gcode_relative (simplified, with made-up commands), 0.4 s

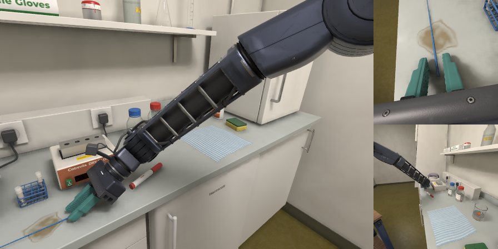R 360 800 15, -58 59 -56, 71 70 0, 22. Camera 45 508 404, 91 9 -40, 12 -99 5

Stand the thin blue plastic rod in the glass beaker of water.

G91 G1 X0.0 Y0.0 Z0.0 A0.0 B0.0 C0.0 S0.0
